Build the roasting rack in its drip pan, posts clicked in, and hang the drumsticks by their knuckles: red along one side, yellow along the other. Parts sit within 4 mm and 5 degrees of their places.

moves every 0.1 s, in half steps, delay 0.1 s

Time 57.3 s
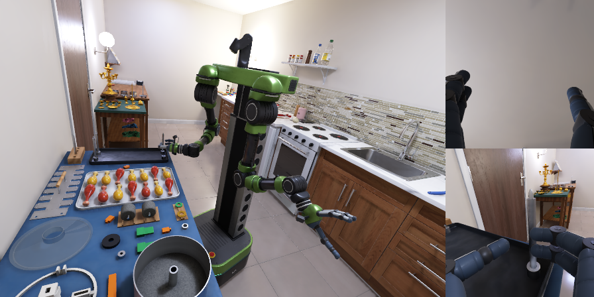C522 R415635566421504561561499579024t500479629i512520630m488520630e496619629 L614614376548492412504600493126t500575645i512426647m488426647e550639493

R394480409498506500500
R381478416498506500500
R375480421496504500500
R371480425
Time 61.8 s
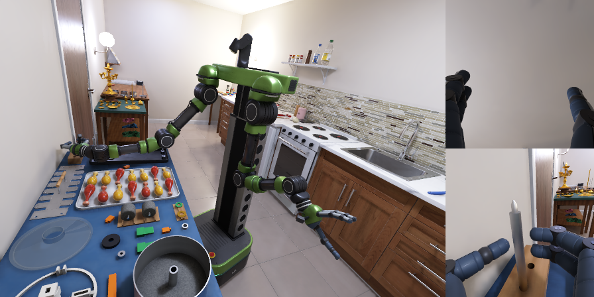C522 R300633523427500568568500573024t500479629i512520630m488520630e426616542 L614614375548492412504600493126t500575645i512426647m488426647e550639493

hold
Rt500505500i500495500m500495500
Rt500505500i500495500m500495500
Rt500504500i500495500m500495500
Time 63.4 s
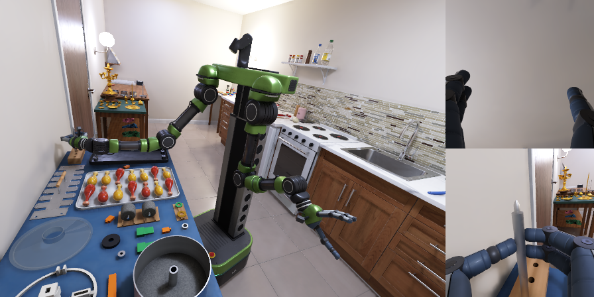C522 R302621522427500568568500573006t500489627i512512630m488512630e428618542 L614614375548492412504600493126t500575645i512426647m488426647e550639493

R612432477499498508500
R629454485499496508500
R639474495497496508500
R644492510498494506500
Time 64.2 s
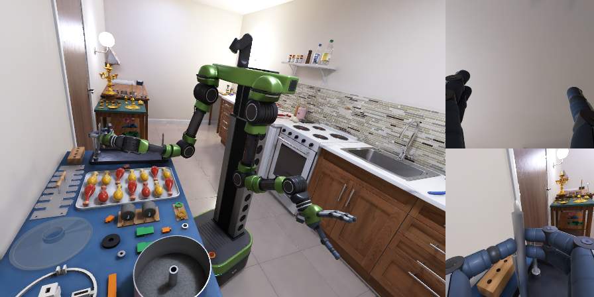C522 R342611521423496564563506577006t500489627i512512630m488512630e456635554 L614614375548492412504600493126t500575645i512426647m488426647e550639493

R637516547500492504500t500508496i500490495
R637516553502492502500
R636514557502492502500
R634514561502492500500
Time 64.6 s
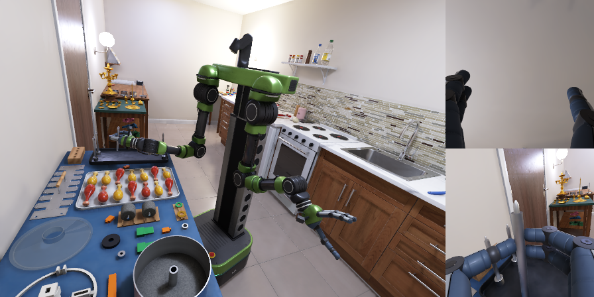C522 R364614528420495560559507580006t500489628i512512630m488512630e474639568 L614614375548492412504600493126t500575645i512426647m488426647e550639493

R634512563502490500500
R632512565502490498500
R632512567502490498500
R630514569502490496500
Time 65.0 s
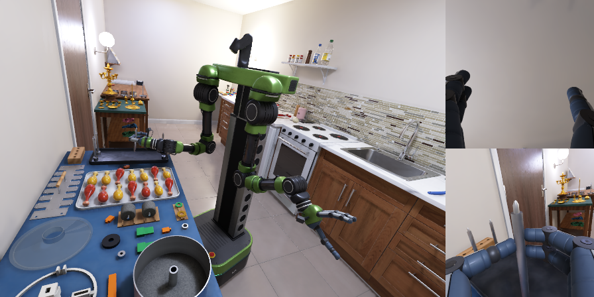C522 R385616538416495554554505584006t500489628i512512630m488512630e490638587 L614614375548492412504600493126t500575645i512426647m488426647e550639493

R630516571502488494500
R625516573503488492500
R621518576503486492500
R603524573502488494500
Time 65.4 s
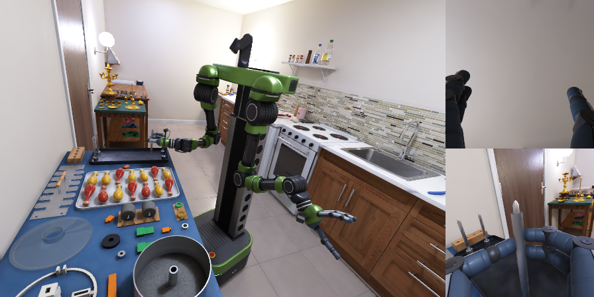C522 R405618548412498548548502588006t500489628i512512630m488512630e498629612 L614614375548492412504600493126t500575645i512426647m488426647e550639493

R580532565502488496500
R551538548502492498500
R528542530
R511534513
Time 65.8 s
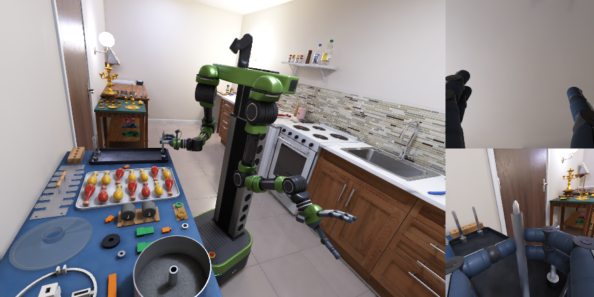C522 R418623558409500542542500591006t500489628i512512630m488512630e489616634 L614614376548492412504600493126t500575645i512426647m488426647e550639493

hold
hold
hold
Rt500508497i500490494m500490494
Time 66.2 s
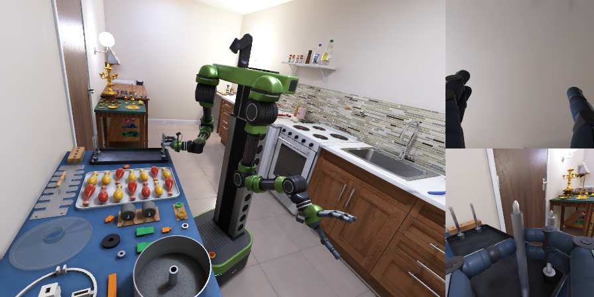C522 R419626559409500542542500591006t500489628i512512630m488512630e486615636 L614614376548492412504600493126t500575645i512426647m488426647e550639493

hold
hold
hold
R500500500t500510494i500492495m500492495
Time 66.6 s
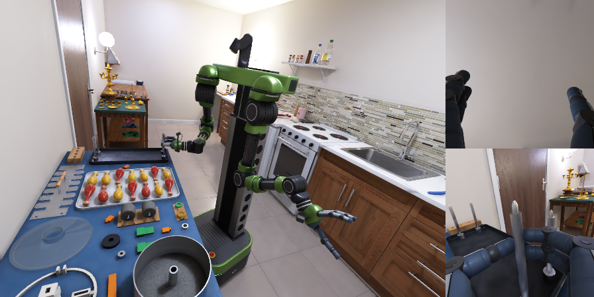C522 R419626559409500542542500591006t500487629i512511629m488511629e486615636 L614614376548492412504600493126t500575645i512426647m488426647e550639493

R500502500
hold
hold
hold
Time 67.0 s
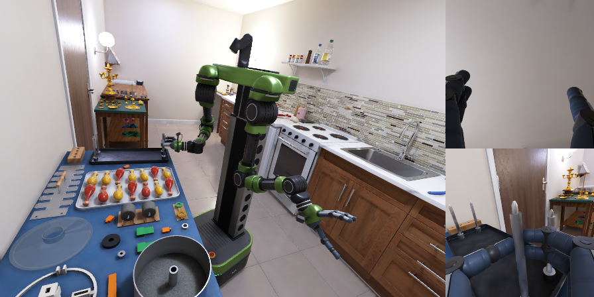C522 R419627559409500542542500591006t500488629i512510629m488511629e486615636 L614614376548492412504600493126t500575645i512426647m488426647e550639493

R498500498498500496500
R496502498498500494500
R496502498498500494500
R496504500498500496500
R498508500
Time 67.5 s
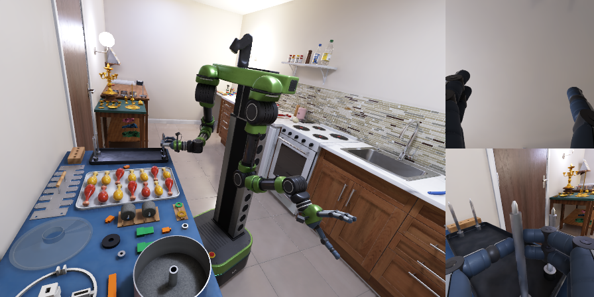C522 R418627558409502542542500591006t500488629i512510629m488511629e487615635 L614614376548492412504600493126t500575645i512426647m488426647e550639493

R500512500
R500516500
R500518500
R500514500
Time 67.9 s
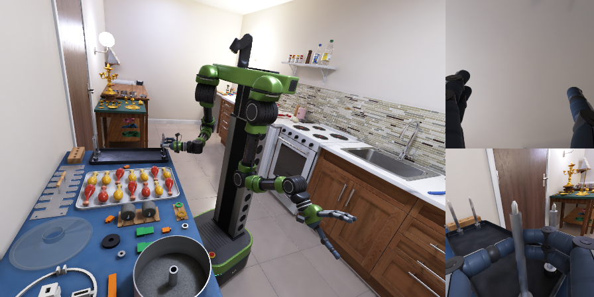C522 R418629558409503542542500591006t500488629i512510629m488511629e487616635 L614614376548492412504600493126t500575645i512426647m488426647e550639493

hold
hold
Rt500511493i500493497m500493497
hold
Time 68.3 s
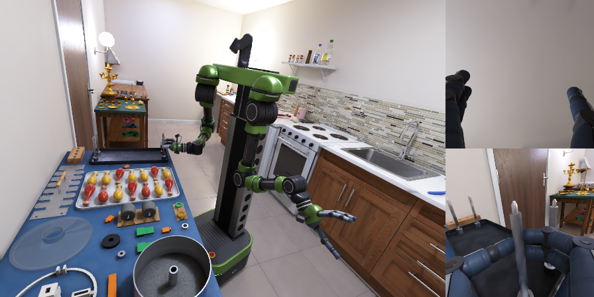C522 R418631558409503542542500591006t500488629i512510629m488511629e487616635 L614614376548492412504600493126t500575645i512426647m488426647e550639493

hold
R500510500
R500518502
R500518502
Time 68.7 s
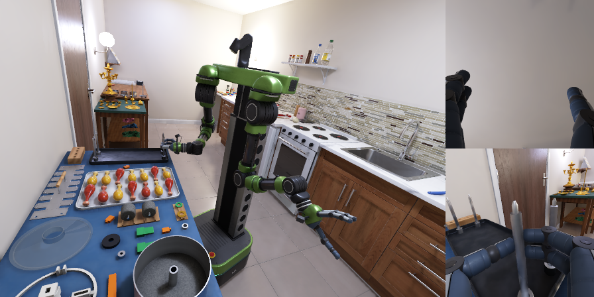C522 R418631558409503542542500591006t500488629i512511629m488511629e487616635 L614614376548492412504600493126t500575645i512426647m488426647e550639493

R500512502
hold
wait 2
Rt500506497i500496498m500496498
Rt500500501i500499500m500499500
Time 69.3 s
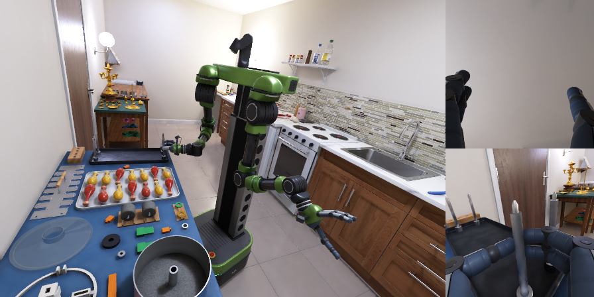C522 R418633558409503542542500591006t500488629i512511630m488511629e488616635 L614614376548492412504600493126t500575645i512426647m488426647e550639493

Rt500498500i500501500m500501500
Rt500497499i500502500m500503500
R500500500t500497499i500504500m500504500
Rt500495500i500506500m500506500
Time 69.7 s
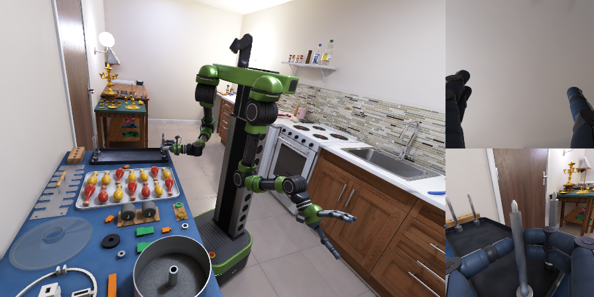C522 R418633558409503542542500591011t500485629i512513630m488513630e488616635 L614614376548492412504600493126t500575645i512426647m488426647e550639493

hold
hold
Rm500502501
hold
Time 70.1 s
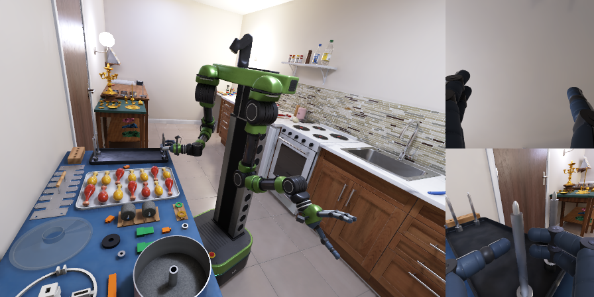C522 R418633558409503542542500591021t500480630i512518630m488518630e488616635 L614614376548492412504600493126t500575645i512426647m488426647e550639493

R502500498500500502500
R506500496502500506500
hold
R506500498
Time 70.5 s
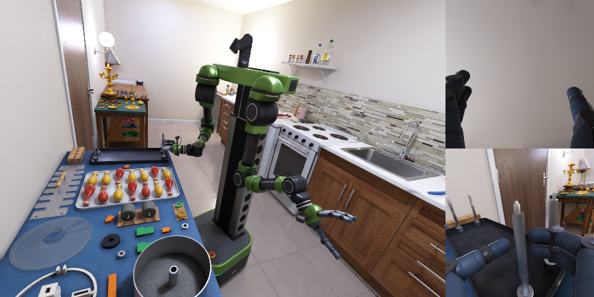C522 R418633558409502542542500591021t500480630i512518630m488519631e487616634 L614614376548492412504600493126t500575645i512426647m488426647e550639493

R502500500502500502500
R502500500
hold
hold
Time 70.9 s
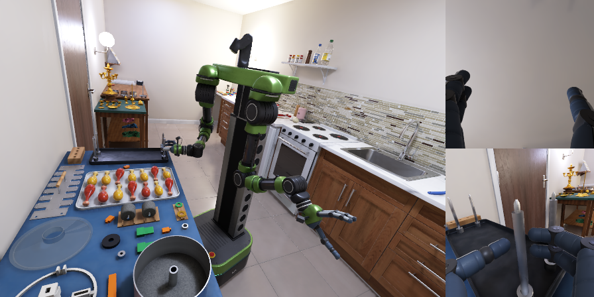C522 R419633558409500542542500591021t500480630i512518630m488519631e485617634 L614614376548492412504600493126t500575645i512426647m488426647e550639493

hold
hold
hold
hold
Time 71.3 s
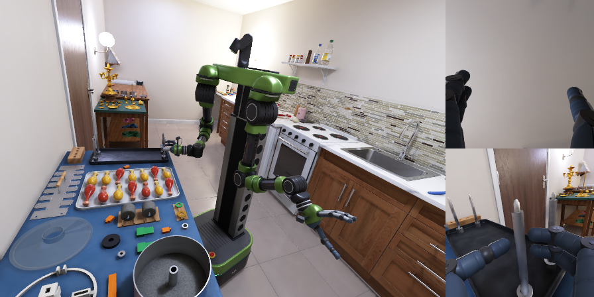C522 R419633558409500542542500591021t500480630i512518630m488519631e484617634 L614614376548492412504600493126t500575645i512426647m488426647e550639493

hold
hold
hold
hold
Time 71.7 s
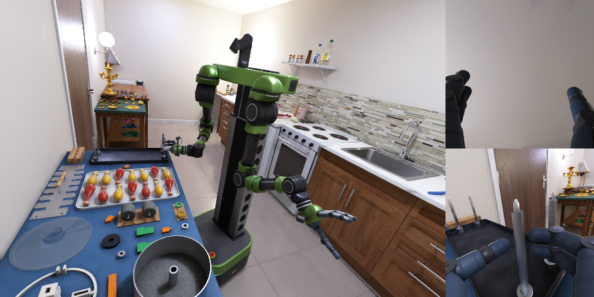C522 R419633558409500542542500591021t500480630i512518630m488519631e485617634 L614614376548492412504600493126t500575645i512426647m488426647e550639493

hold
hold
hold
hold
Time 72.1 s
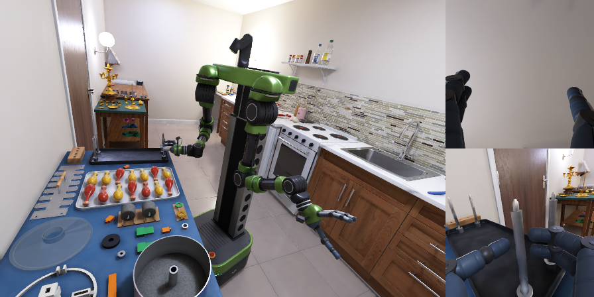C522 R419633558409500542542500591021t500480630i512518630m488519631e485617634 L614614376548492412504600493126t500575645i512426647m488426647e550639493

hold
hold
hold
hold
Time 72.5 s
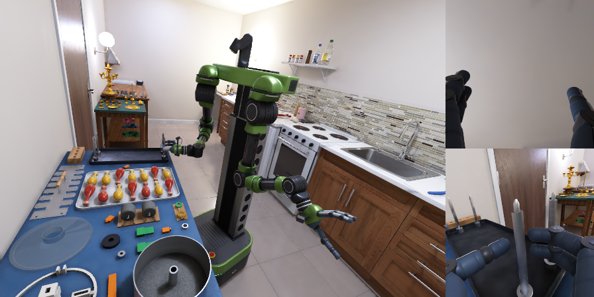C522 R419633558409500542542500591021t500480630i512518630m488519631e485617634 L614614376548492412504600493126t500575645i512426647m488426647e550639493

hold
hold
hold
hold
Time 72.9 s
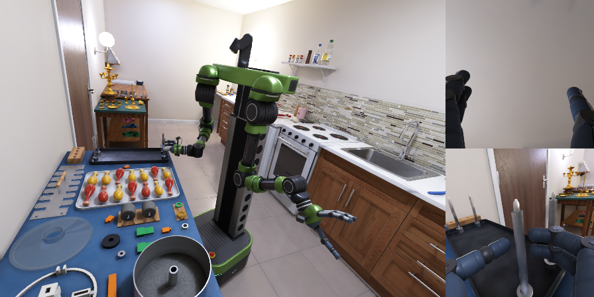C522 R419633558409500542542500591021t500480630i512518630m488519631e485617634 L614614376548492412504600493126t500575645i512426647m488426647e550639493

R502500500
hold
hold
hold
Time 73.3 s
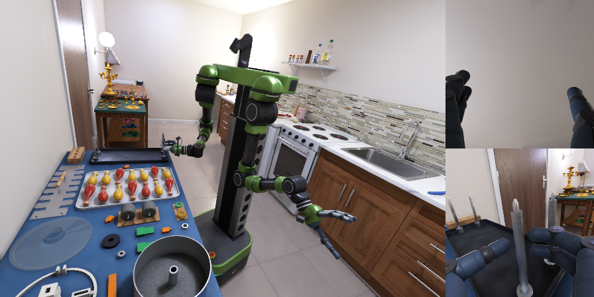C522 R419633558409500542542500591021t500480630i512518630m488519631e484617634 L614614376548492412504600493126t500575645i512426647m488426647e550639493

Rt500504500i500496501m500496500
Rt500505500m500495500
Rt500505500i500495500m500495500
Rt500505500i500495500m500495500
Rt500505500i500495500m500495500
